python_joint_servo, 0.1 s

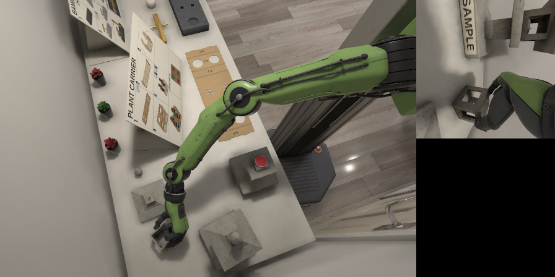R joints -25 67 47 30 8, 344 -747 64, 43 -67 -61, 84 54 0, 35, tips 15 12 124, 15 80 125, 7 43 64, -10 42 56. Torso joints 787. Base. Camera 376 -638 931, -37 8 -93, 13 99 3
arm.servo_j([-0.429, 1.173, 0.818, 0.525, 0.140])
arm.gripper.move(0.035)
arm.move_thumb(0.015, 0.012, 0.124)
arm.move_index(0.015, 0.080, 0.125)
arm.move_middle(0.007, 0.043, 0.064)
arm.move_ring(-0.010, 0.042, 0.056)
torso.move(0.787)
base.move(0.000, 0.000, 0.000)

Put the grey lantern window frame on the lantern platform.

arm.servo_j([-0.442, 1.190, 0.813, 0.558, 0.146])
arm.gripper.move(0.020)
arm.move_thumb(0.016, 0.030, 0.122)
arm.move_index(0.016, 0.063, 0.123)
arm.move_middle(0.007, 0.044, 0.063)
arm.move_ring(-0.010, 0.043, 0.056)
